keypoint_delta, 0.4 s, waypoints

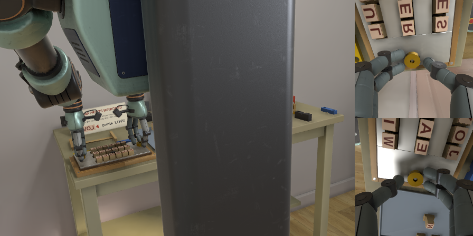R -159 433 1150, 0 100 0, -61 0 79, 29, tips 0 -23 146, 12 22 147, -12 22 147. L -342 433 1066, 0 100 0, 27 0 -96, 27, tips 0 23 145, 12 -22 146, -12 -21 146. Base. Camera 479, -2 30 95, 100 7 0

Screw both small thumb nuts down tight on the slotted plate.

R501500502515500539486500461t500500500i500500500m500500500 L501500501537500527466500474t500500500i500500500m500500500 B500500500
